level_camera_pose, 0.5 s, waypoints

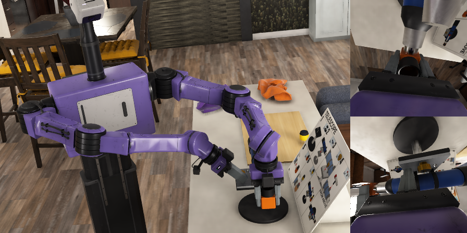R 122 903 1377, 71 71 -4, 6 0 100, 0. L 180 890 1219, 1 100 1, 100 -1 -5, 46. Base. Camera 1064, -5 43 90, 99 12 0
R531726594571571496506500600000 L545722555501600501600499495046 B500500500

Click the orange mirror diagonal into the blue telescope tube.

L545722558501600501600499495036
